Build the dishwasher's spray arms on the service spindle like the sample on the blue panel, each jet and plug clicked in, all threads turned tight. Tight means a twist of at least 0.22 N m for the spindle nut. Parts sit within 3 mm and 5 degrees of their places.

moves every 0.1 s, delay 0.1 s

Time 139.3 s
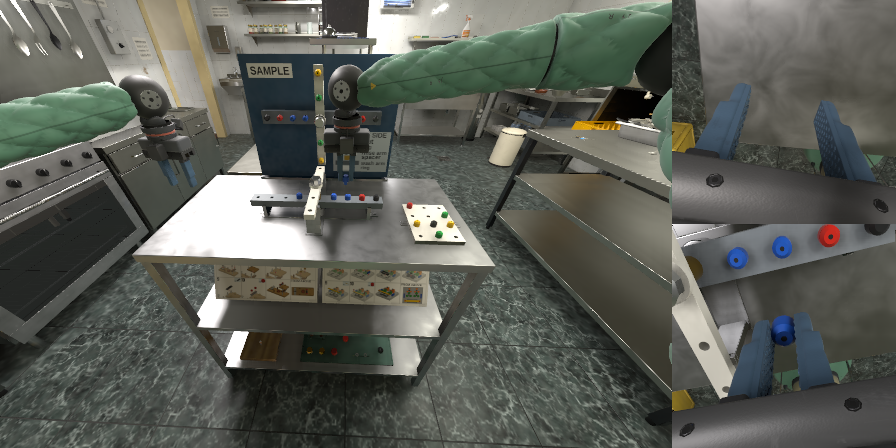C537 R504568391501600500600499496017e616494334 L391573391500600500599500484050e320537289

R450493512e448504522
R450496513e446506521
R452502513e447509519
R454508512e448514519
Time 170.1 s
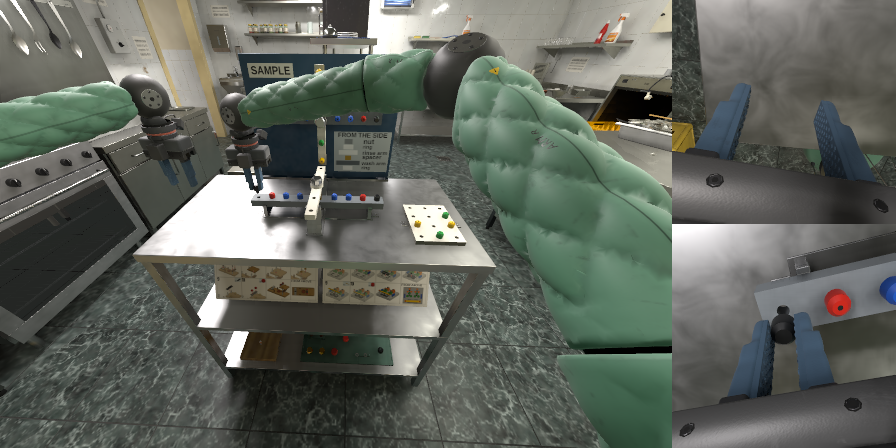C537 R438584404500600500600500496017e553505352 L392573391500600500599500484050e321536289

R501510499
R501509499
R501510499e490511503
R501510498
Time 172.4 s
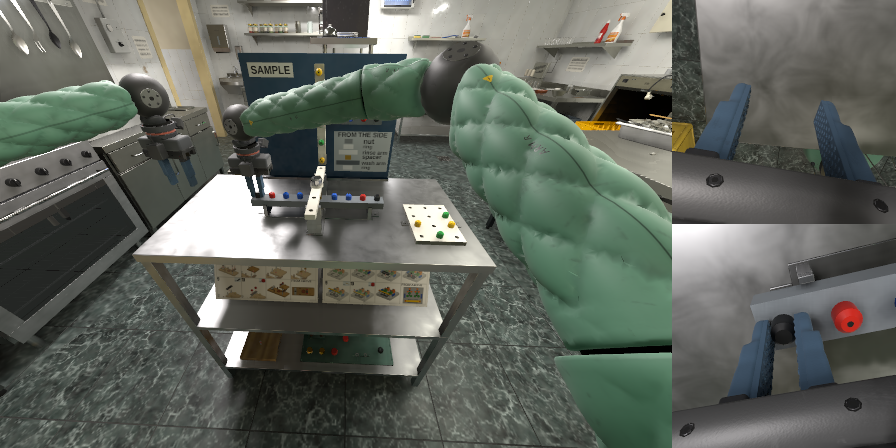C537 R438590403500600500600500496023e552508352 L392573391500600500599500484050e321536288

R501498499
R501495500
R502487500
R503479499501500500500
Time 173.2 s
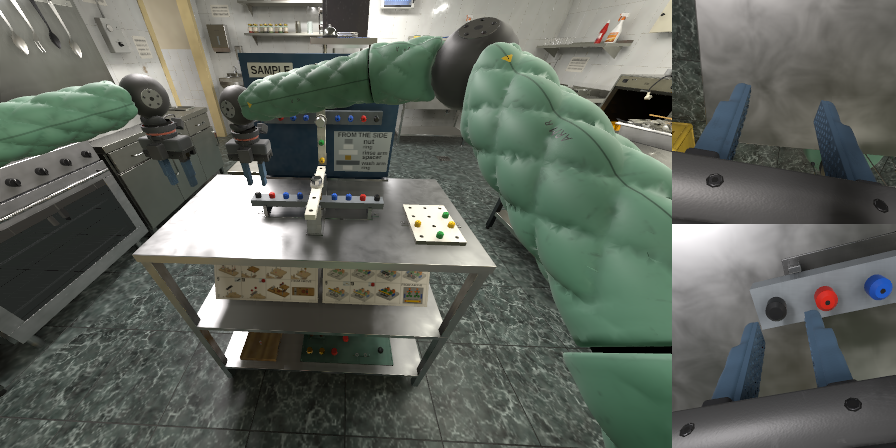C537 R441577403500600504600500496032e556500349 L392573391500600500599500484050e321536288

R543478493506500500500
R549485492506500499500
R552492491506500499500e541489490
R553496491506500500500e543491489
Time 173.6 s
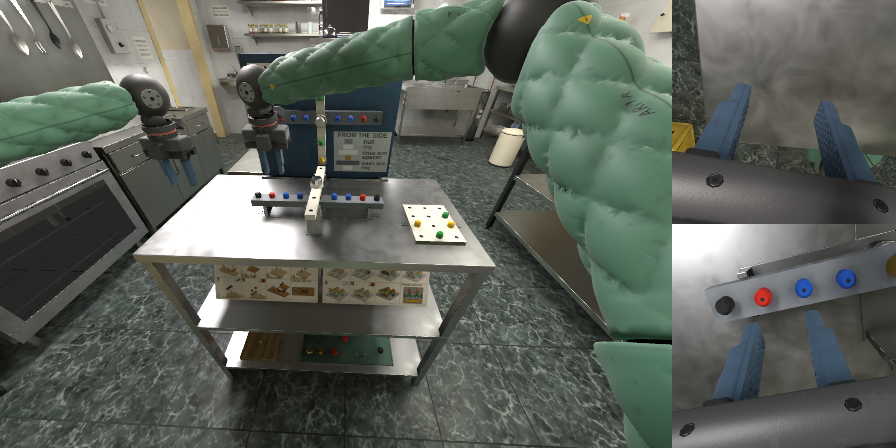C537 R458568401500599512600500496032e573490345 L392573391500600500599500484050e320536289

R553499491506500500500e543494489
R554503491506500499500e543497488
R553506490506500499500e541500488
R553508490506501500500e542503487
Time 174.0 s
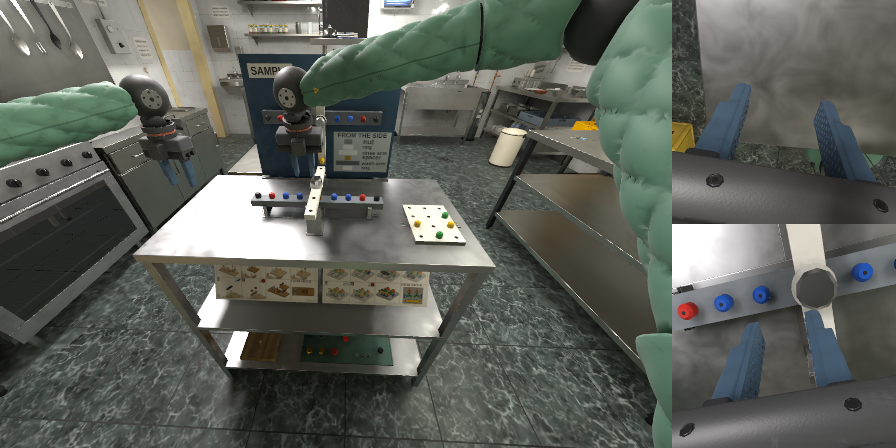C537 R480568397501598522600500496032e594485337 L392573391500600500599500484050e320537289

R552508491506500500500e541504486
R552510491506500499500e540506485
R551510490505500500500e539508485
R552510490503500500500e541510483
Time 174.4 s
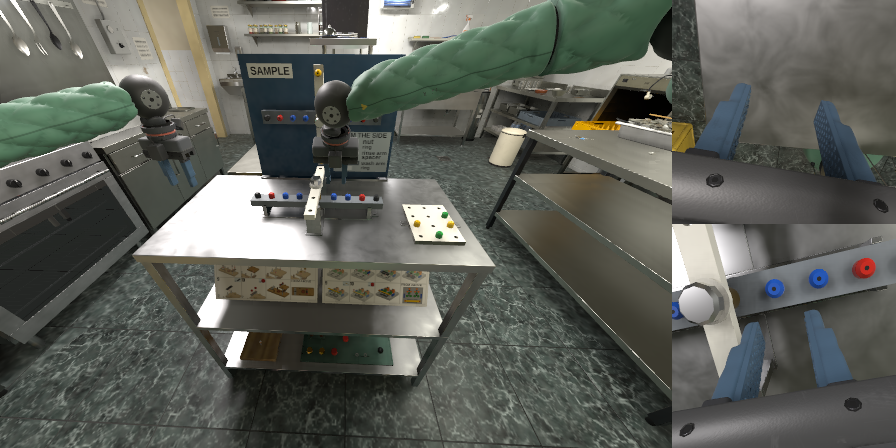C537 R503573393501595531600500496032e615485329 L392573391500600500599500484050e320537289

R553511490e540513483
R552513490e539516483
R551514490e538517482
R551514490e538519480
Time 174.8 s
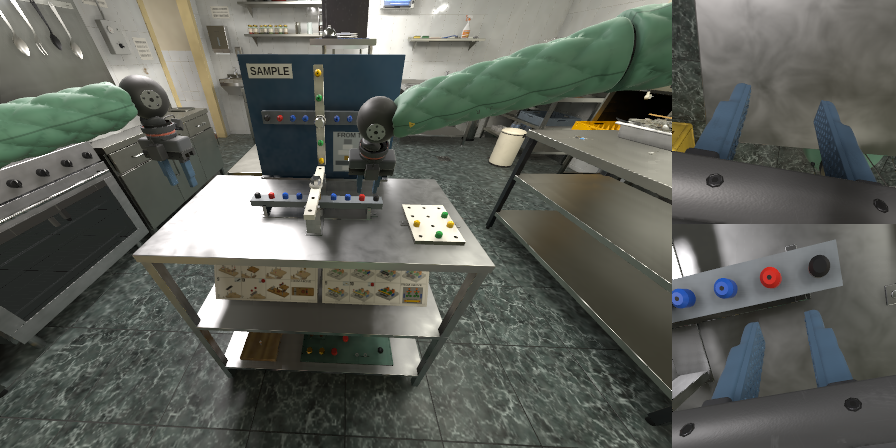C537 R525578389501594534600501496032e634489319 L391573391500600500599500484050e319537289

R550515489e537520479
R550517489e536521478
R547519490e534526480
R543522491e535539484
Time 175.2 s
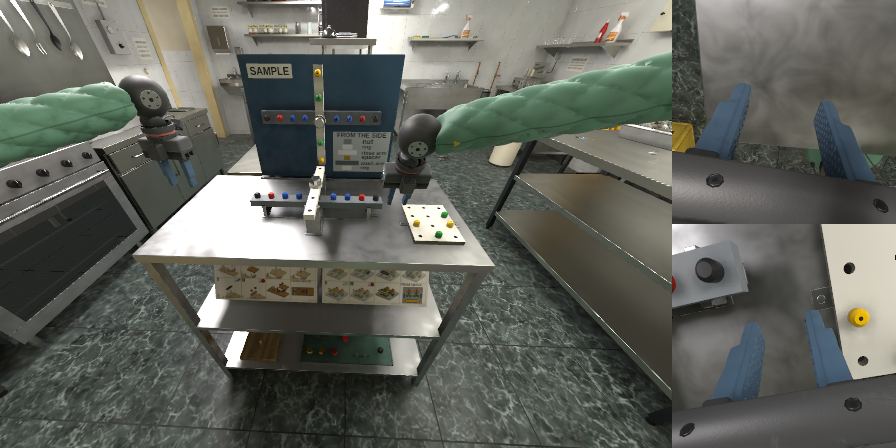C537 R546586385501594534600501496032e652497307 L391573391500600500599500484050e319537289

R533524494e526538491
R521525496
R508521498
R502516498
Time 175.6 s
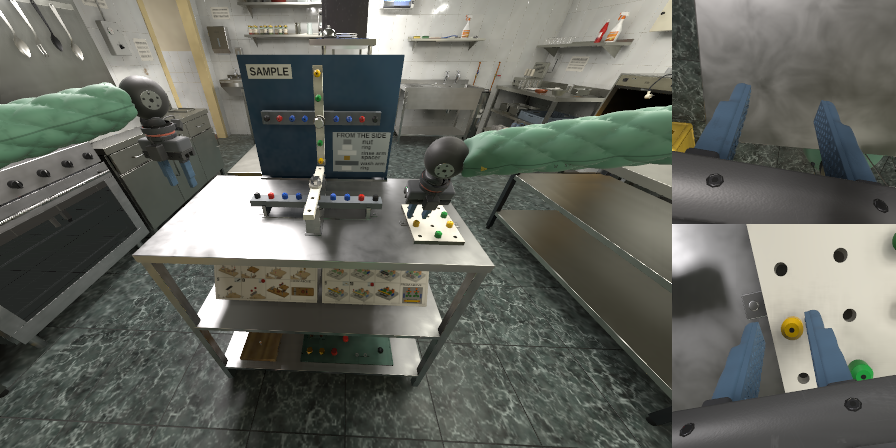C537 R560596383501594534600501496032e664510301 L391573391500600500599500484050e319537289

R500509498
R501502499
R501499499501500500500
hold
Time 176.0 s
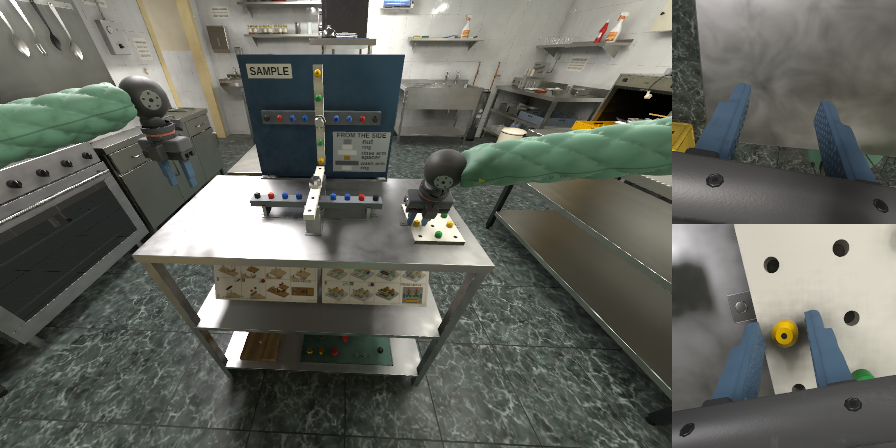C537 R561601382501594534600500496032e665513302 L391574391500600500599500484050e319537289

hold
R501498499500500500468
hold
hold
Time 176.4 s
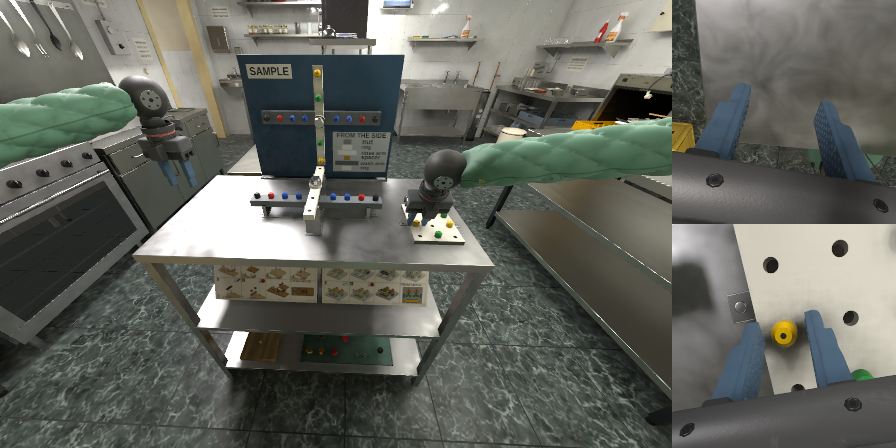C537 R561601382501594534600500496024e665513302 L391573391500600500599500484050e319537289

R501499499
R501498499
R501490499
R500481500
R495473503e491487504
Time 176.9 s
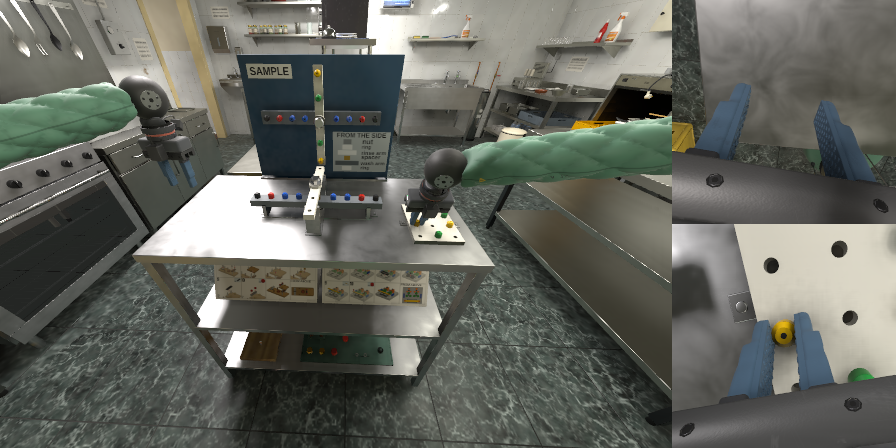C537 R561600382501594534600500496017e665512301 L391573391500600500599500484050e319537289

R489470507e484483510
R479470514
R471473520
R466477525
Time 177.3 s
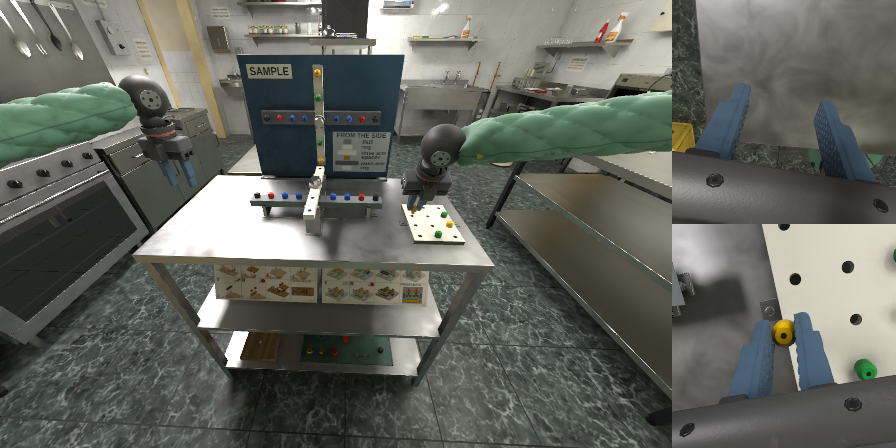C537 R556588386501594534600500496017e660505304 L391573391500600500599500484050e319537289

R462481527e460485534
R460484528e457487535
R460485528e457491534
R460488528e455495534
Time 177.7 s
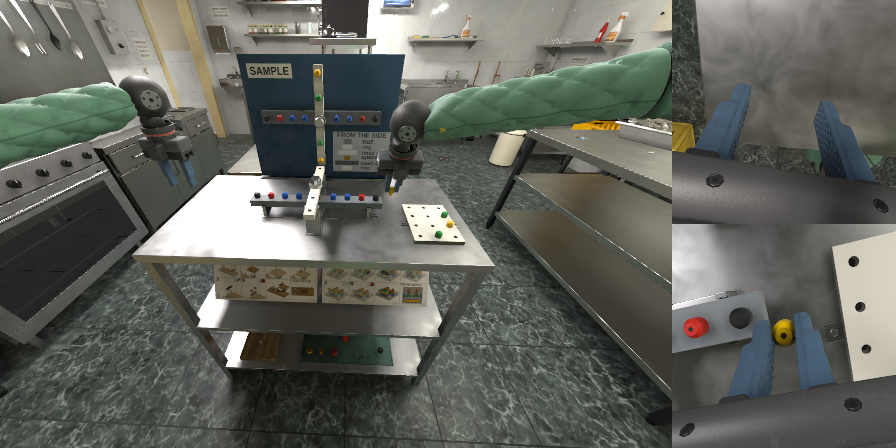C537 R539579398502594534600500496017e645498316 L391574391500600500599500484050e319537289

R460490528e455498532
R460492529e454500531
R460492529
R459492528
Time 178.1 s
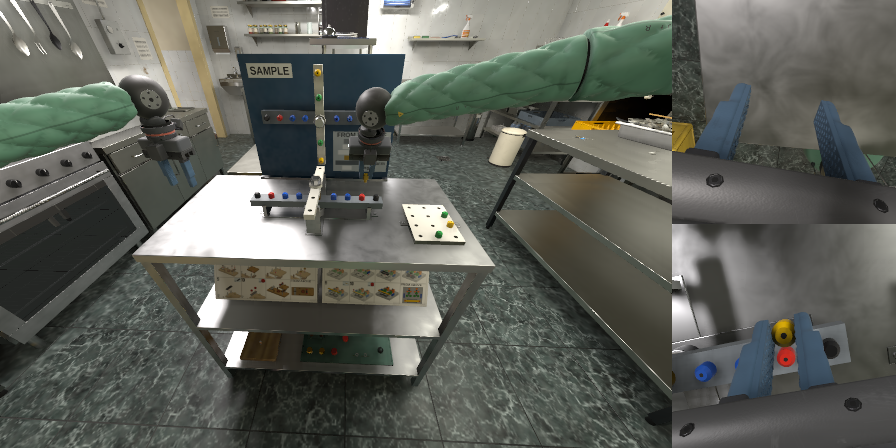C537 R521575411502594534600500496017e626495328 L391573391500600500599500484050e319537289

R460494528
R459494529e449508527
R459494529e448508525
R462495527e451510522
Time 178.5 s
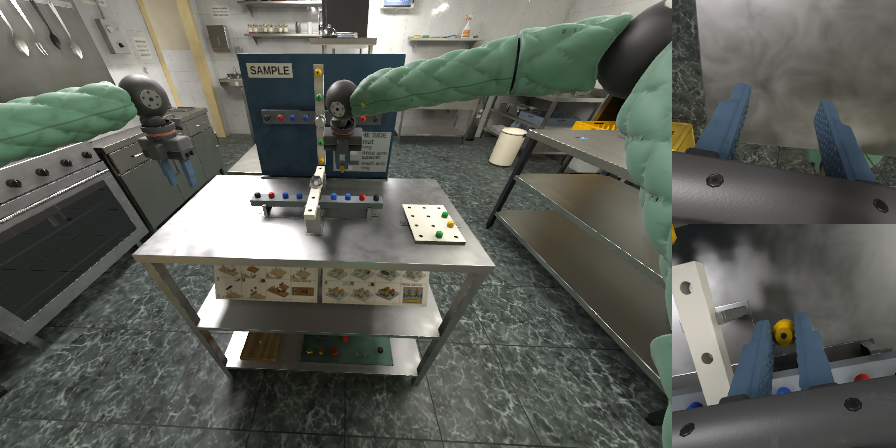C537 R503573424502594534600500496017e608496338 L391573391500600500599500484050e320537288

R467496523
R476497517
R485497510
R495497504
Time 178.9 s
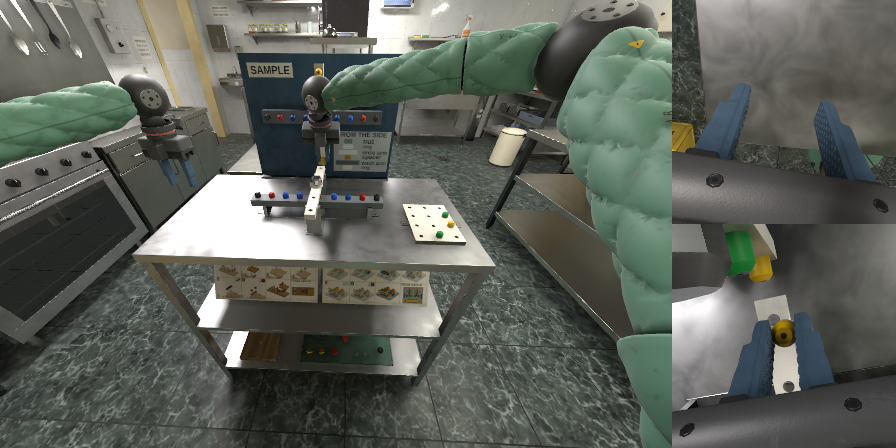C537 R488572436502594534600500496017e590498345 L392573391500600500599500484050e320536288

hold
R501498499
hold
hold
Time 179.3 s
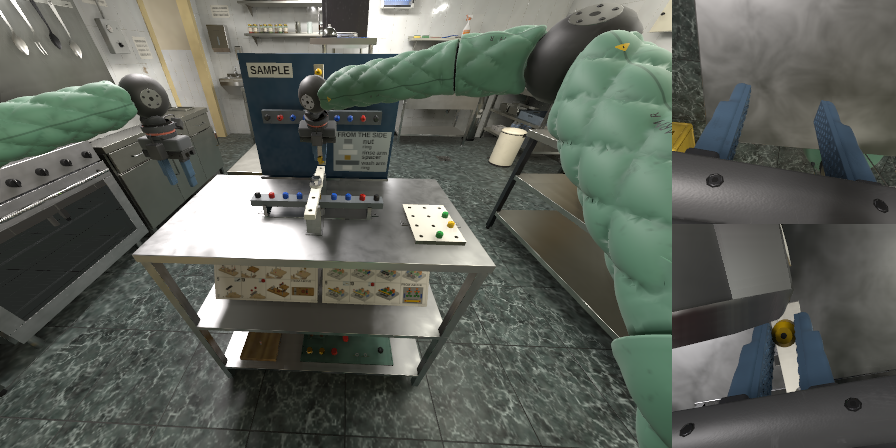C537 R486572436501594534600500496017e589498346 L392573391500600500599500484050e320536288

hold
R502503499
R502508499
R502510499
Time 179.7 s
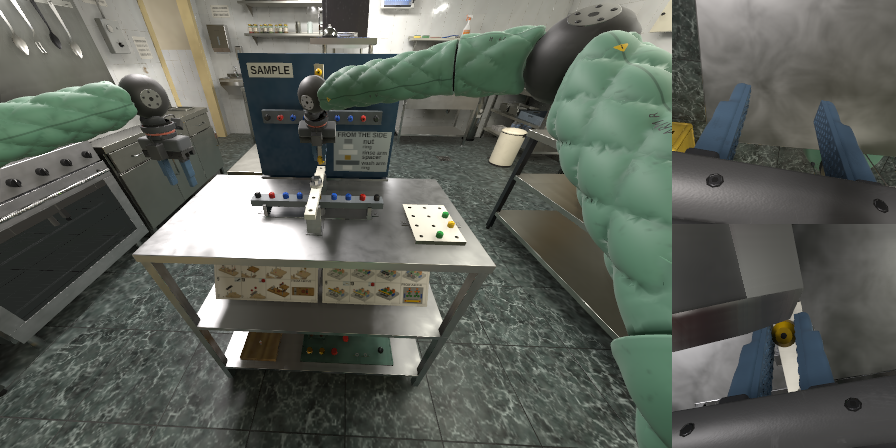C537 R486572436501594534600500496017e589499346 L392573391500600500599500484050e320537288

R501509499
R501509498
R501511498
R501510499
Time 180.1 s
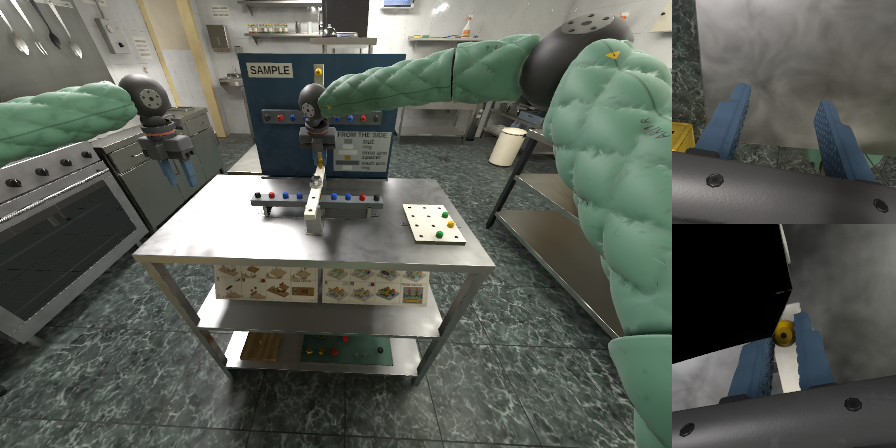C537 R487577436501594534600500496017e590501347 L392573391500600500599500484050e320537288

R501510499
R501511499
R501510499
R501506499
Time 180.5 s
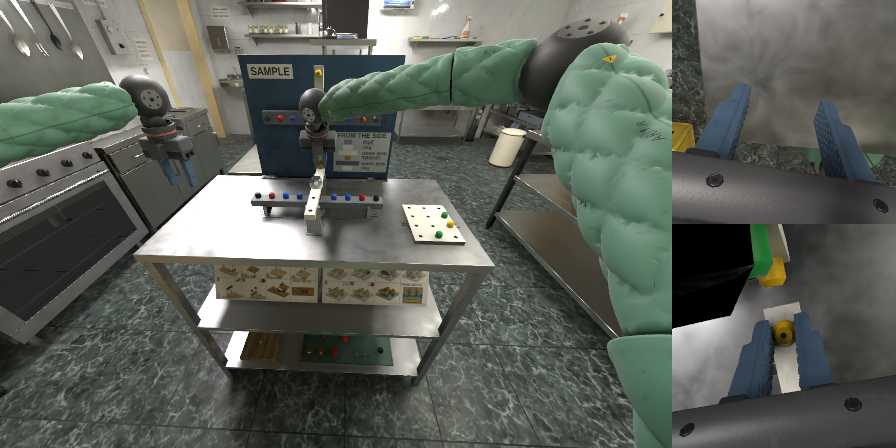C537 R486578437501593536600500496017e590502348 L392573391500600500599500484050e320537289

R501502499
R501500499
R501498499499500500500
hold
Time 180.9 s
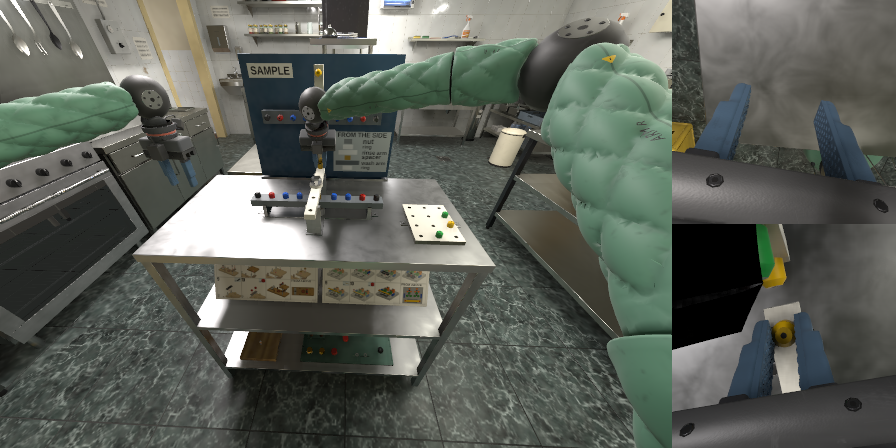C537 R486578437502594534600500496017e589502347 L392573391500600500599500484050e320537289

R501498499
hold
hold
R501493499e492501502
R501487499
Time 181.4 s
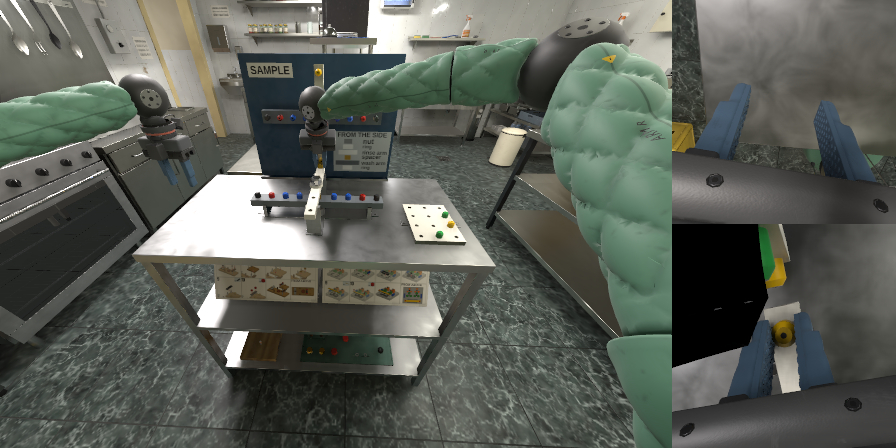C537 R486578436502594534600500496017e589502347 L392573391500600500599500484050e320537288

R501484499
R501487498
R502492499
hold
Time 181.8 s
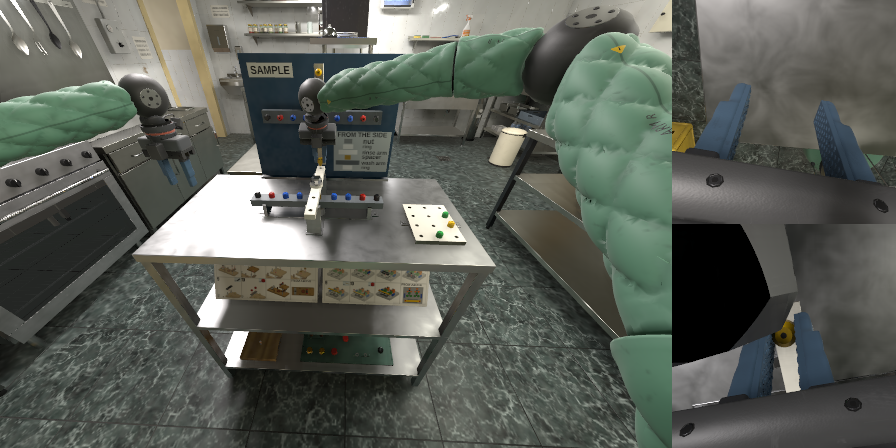C537 R486573436501594534600500496017e589499346 L392573391500600500599500484050e320536288

R501498499
hold
hold
hold
R501497499501500500500
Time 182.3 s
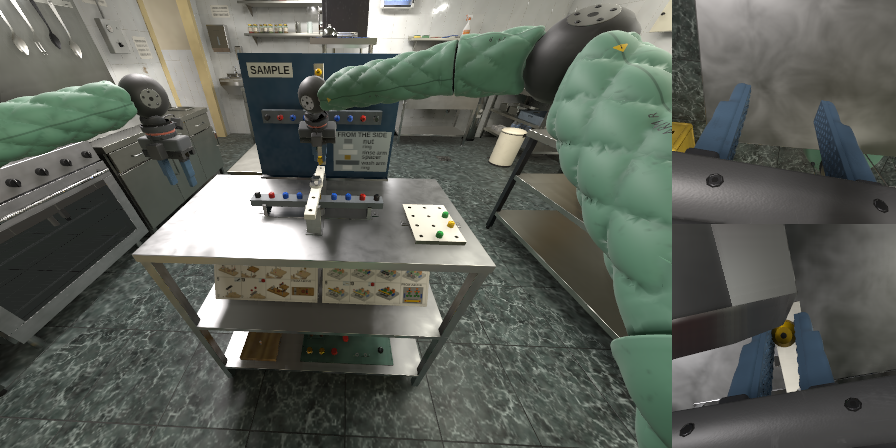C537 R486572436502594534600500496017e589498346 L392573391500600500599500484050e320536288

R501497499502500500500
R501501498
R501507498
R501510499
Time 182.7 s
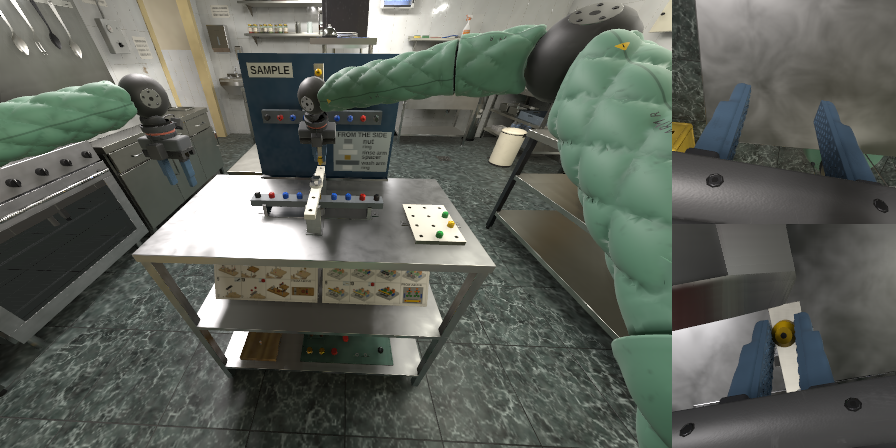C537 R486573436502593535600500496017e589498346 L392573391500600500599500484050e320536288

R501510499
R501510499
R501510499
R501509498
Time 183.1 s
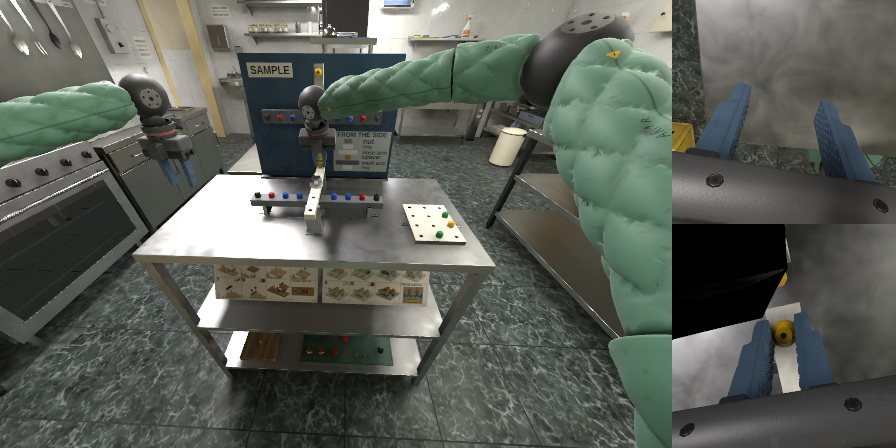C537 R486578436502594535600500496017e589500347 L392573391500600500599500484050e320536288

R501510498
hold
R501511499
hold
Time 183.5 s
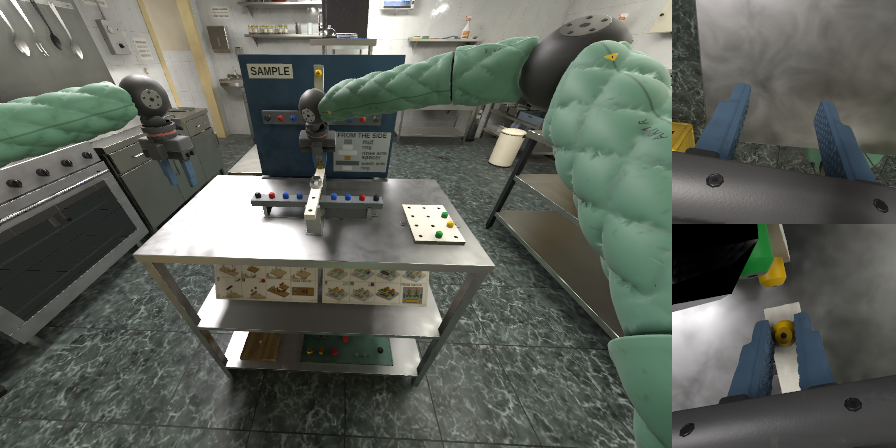C537 R486578437501593537600500496017e589501348 L392573391500600500599500484050e320537289

hold
R501512499
hold
R501512499
hold
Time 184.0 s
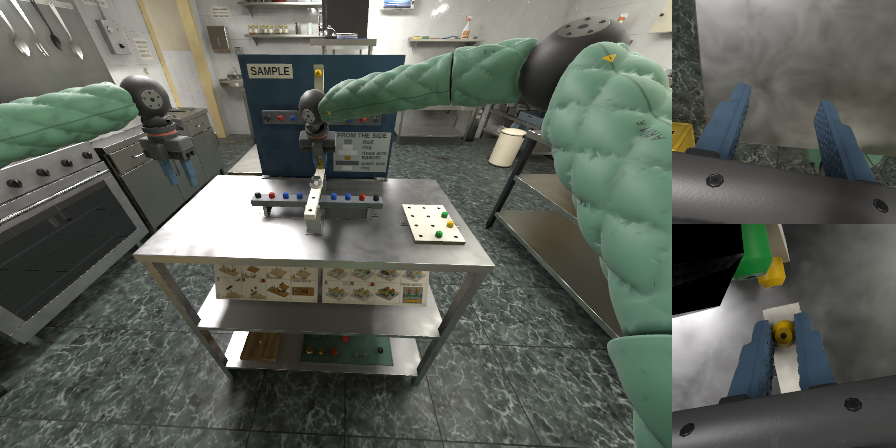C537 R486579437502593537600500496017e589501348 L392573392500600500599500484050e320537290

hold
R501506499
R501501499
R501498499
R501496499
hold
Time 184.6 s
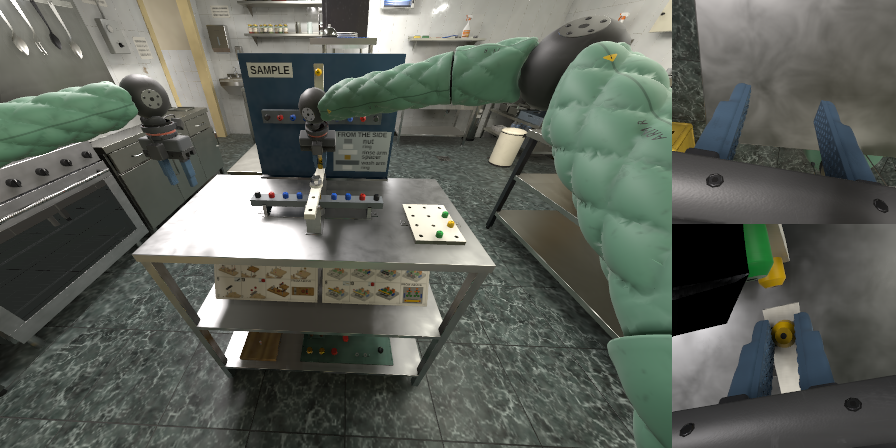C537 R487578436502594535600500496017e589501347 L392573391500600500599500484050e320537289

hold
hold
hold
R501497499501500500515
R501498499
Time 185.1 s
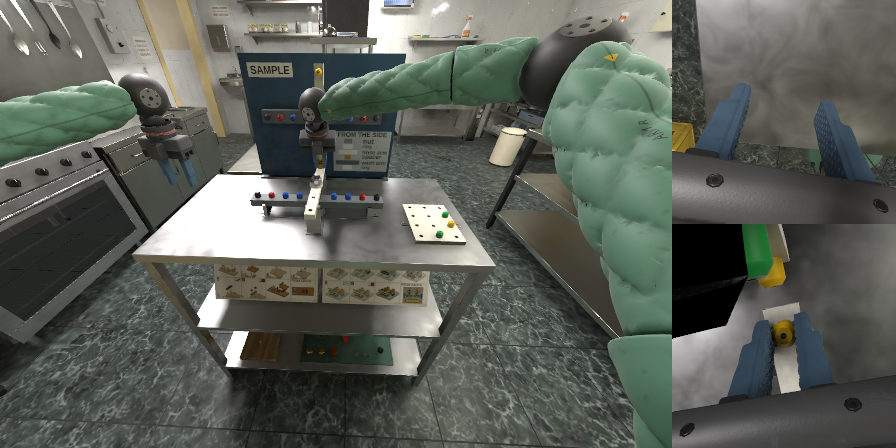C537 R487578436502594535600500496017e590501347 L392573391500600500599500484050e320536288

hold
R501498499
R501497499
R501495498
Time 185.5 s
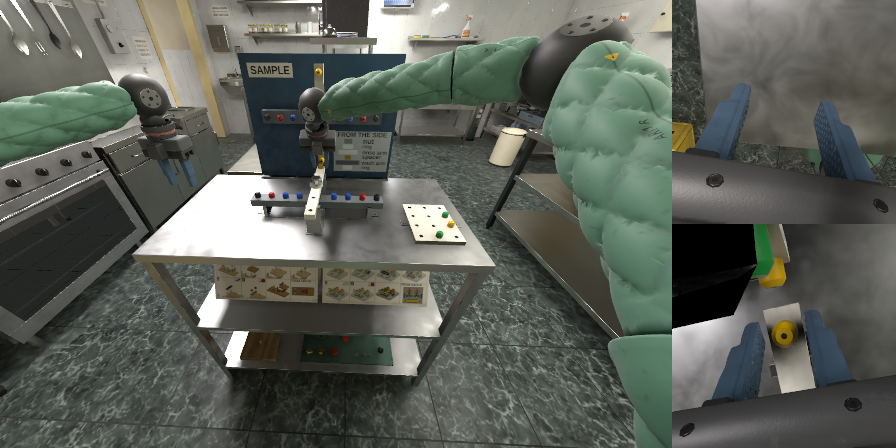C537 R487578436502593536600500496032e590501347 L392573391500600500599500484050e320536288

R501489498e492500502
R503484497499500500500
R509485492498500500500
R517489487497500500500
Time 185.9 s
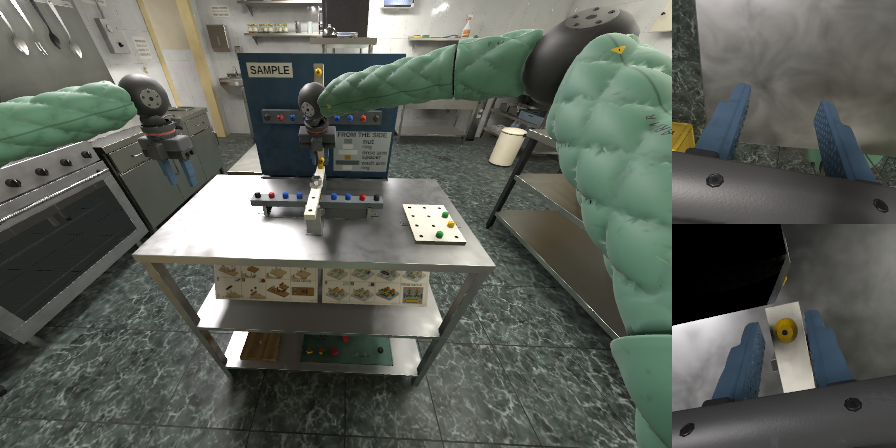C537 R487575436502593535600500496032e590499346 L392573391500600500599500484050e320536288

R527493479495500501500
R534497473493500501500
R539502469493500500500e531503491
R541504467492500500500
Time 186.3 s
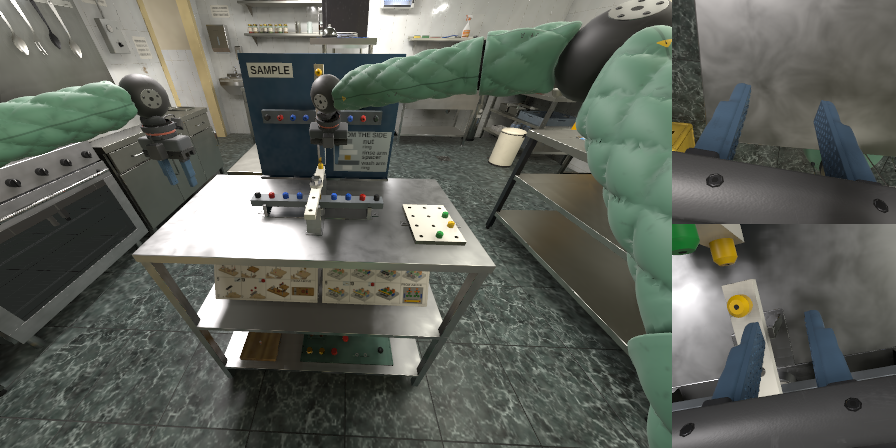C537 R499572426501596528600500496032e605497340 L392573391500600500599500484050e320536288

R541505466492500500500
R542506466492500500500
R541506466491500500500e534509487
R541506467491500501500e533509486
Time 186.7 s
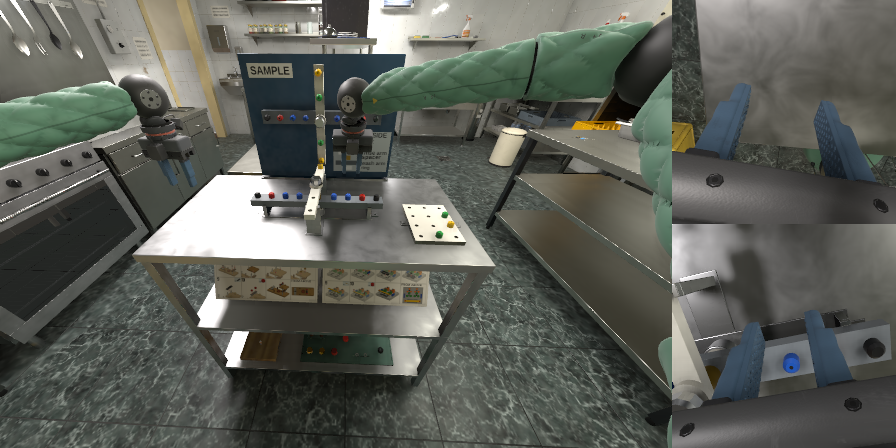C537 R514575414501598518600500496032e619499335 L392573391500600500599500484050e320537288

R542507466492500501500e533510484
R542508467492500500500
R541508467492500500500
R540508468494500500500
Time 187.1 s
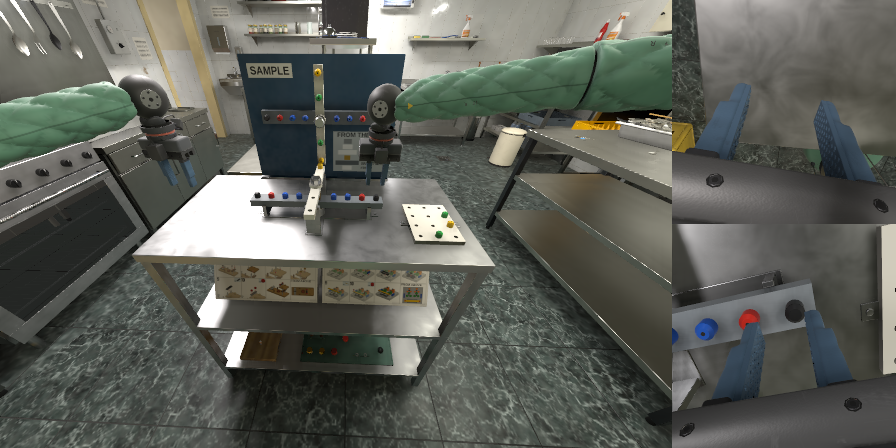C537 R532578400500600506600500496032e636501325 L391573391500600500599500484050e319537288

R542510468496500500500e532511478
R542510469e532510475
R540510469e532513474
R540513469e532516473
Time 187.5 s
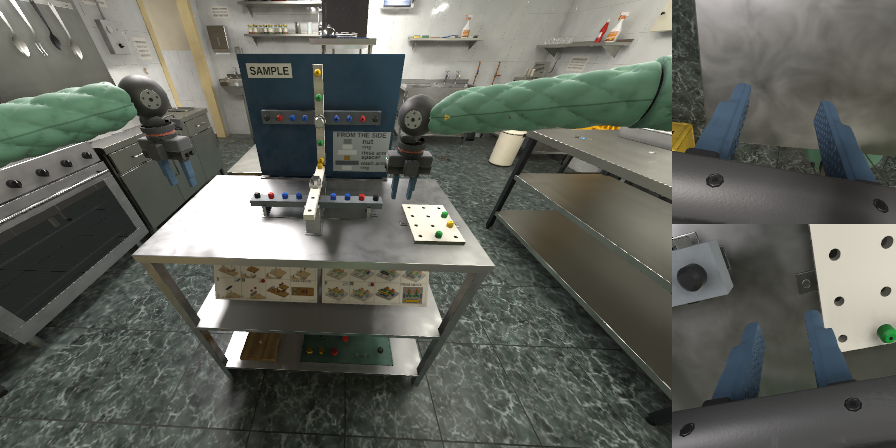C537 R549583386500600501600500496032e652506313 L391573391500600500599500484050e319537288

R539514471e529516473
R537516472
R531518476
R525521481
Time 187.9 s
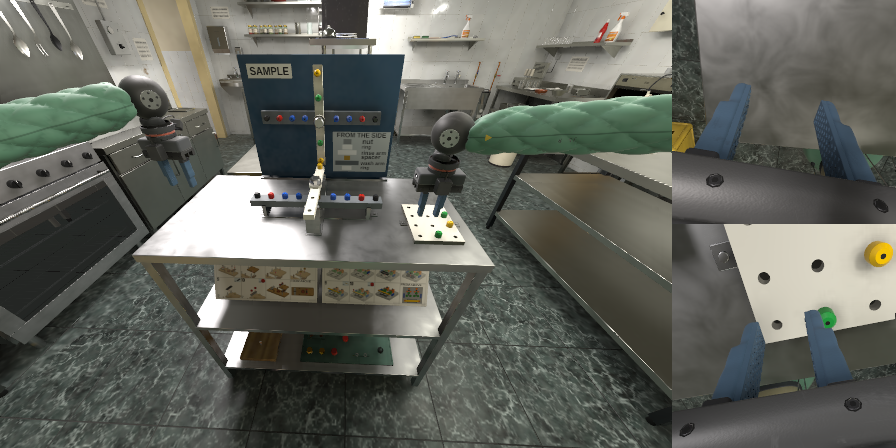C537 R566589374500600500600500496032e666513299 L391573391500600500599500484050e319537289

R515521489
R506519495
R501515498e497503507
R500509499
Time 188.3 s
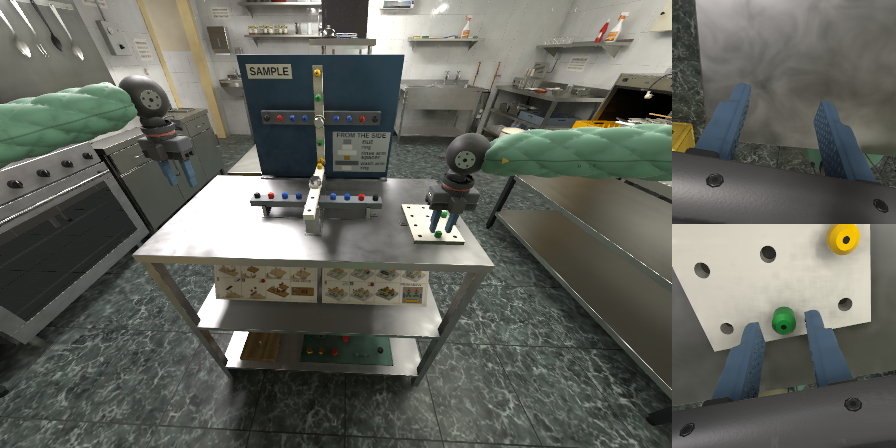C537 R573599369500600500600500496032e672519294 L391573392500600500599500484050e319537289

R500503499
hold
hold
R501499499
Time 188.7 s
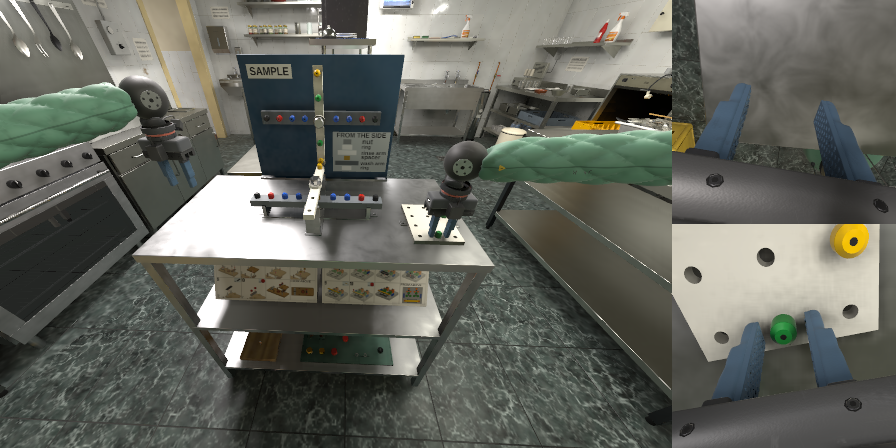C537 R573602368500600500600500496032e672520294 L391573391500600500599500484050e319537289

hold
hold
hold
R500499499
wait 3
R501499499500500500468
hold
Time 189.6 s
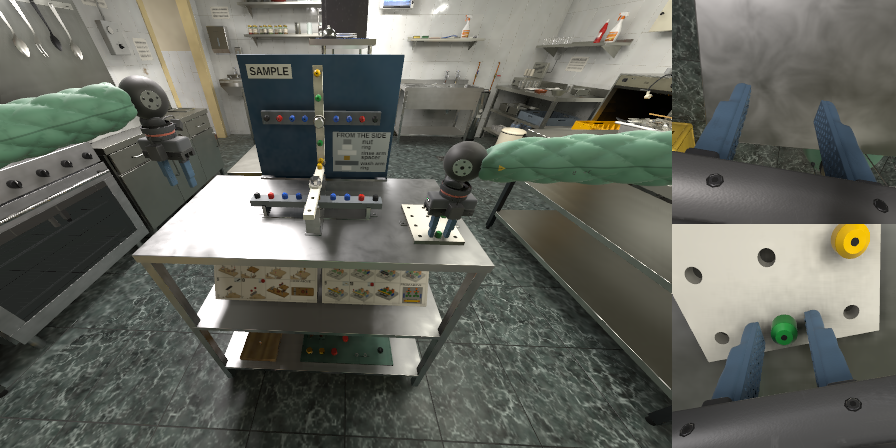C537 R573602368500600500600500496032e672520294 L391573391500600500599500484050e319537289

hold
hold
R500494499
R500487499
R496481502
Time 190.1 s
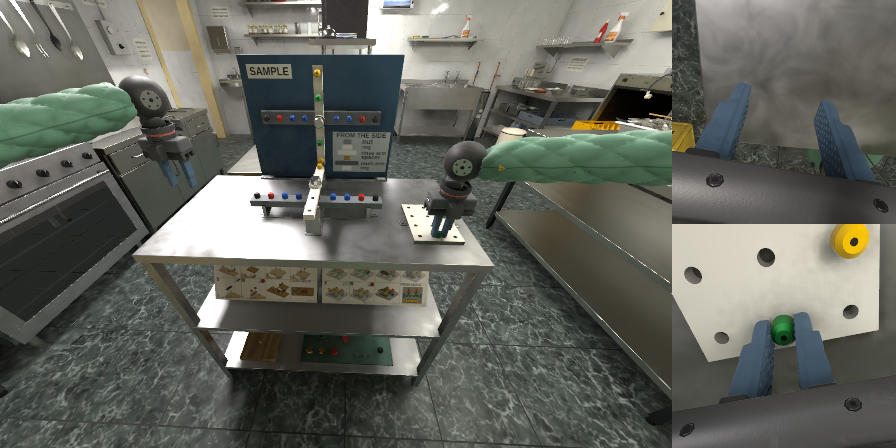C537 R572600368500600500600500496017e672519294 L391573391500600500599500484050e319537289

R490480505
R480482510
R470482517e472483531
R463483521e466481536
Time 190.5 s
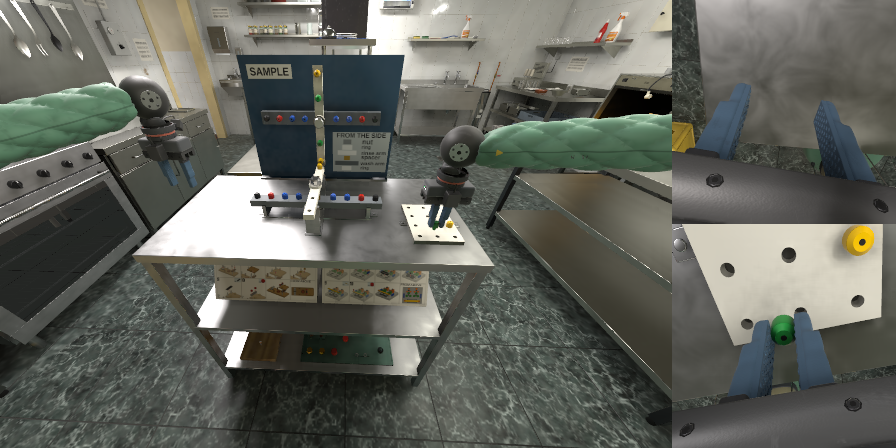C537 R568593371500600500600500496017e668516298 L391573392500600500599500484050e319537289

R460483523e463484538
R459485523e462487537
R459486522e461489536
R459487522e459491535
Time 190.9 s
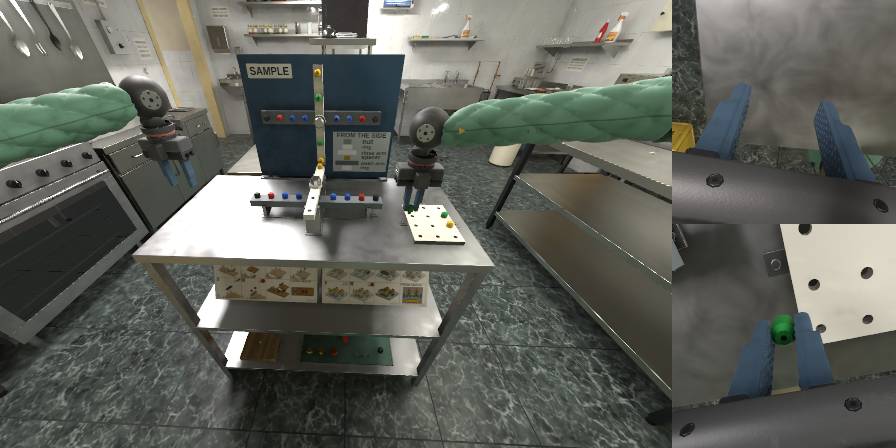C537 R551586381500600500600500496017e654507312 L391573391500600500599500484050e319537289

R458486523e458492534
R459488523e458495532
R458487524e456496531
R458488524e455498530
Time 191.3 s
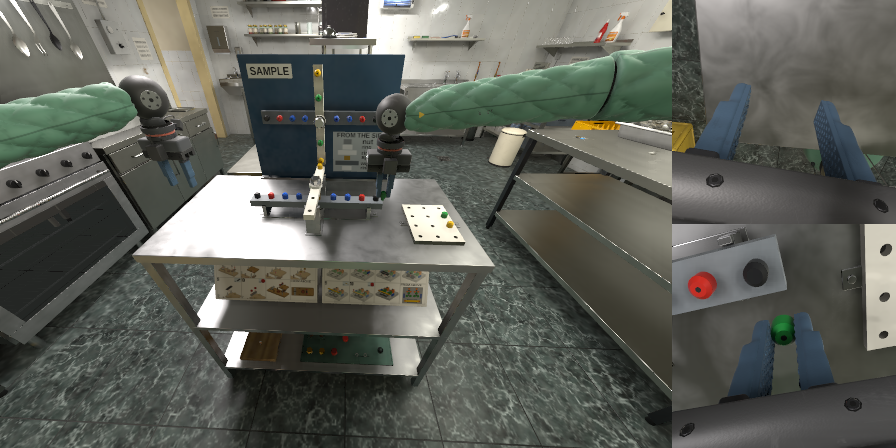C537 R532581392500600500600500496017e637503325 L391574391500600500599500484050e319537288

R458488524e454499528
R459489523e454500526
R459489523e453502525
R459489523e452503524
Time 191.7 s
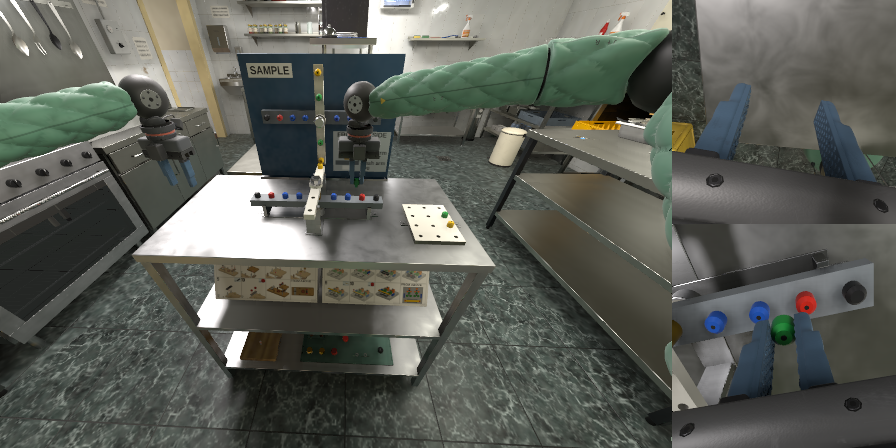C537 R513576403500600499600500496017e619500335 L391573391500600500599500484050e320537288

R459490523e450505523
R460491522e451507521
R465492520e455508518
R472495516
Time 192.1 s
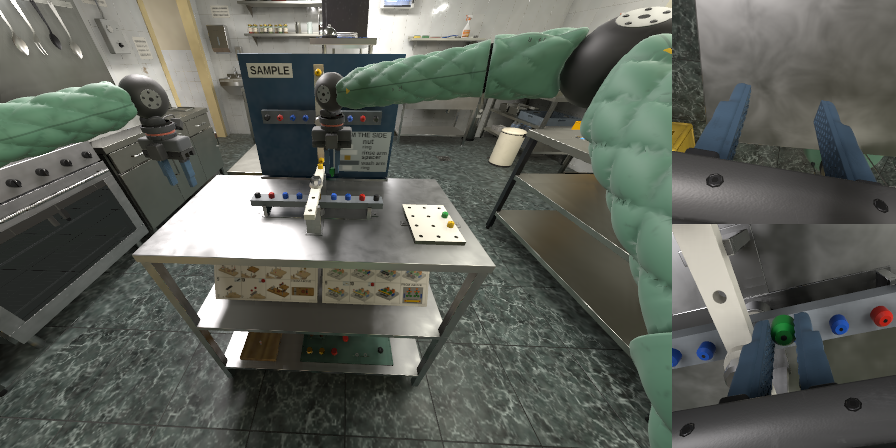C537 R495573414500600499600500496017e600500343 L392573391500600500599500484050e320537288

R482499510
R491500505
R497499501
hold
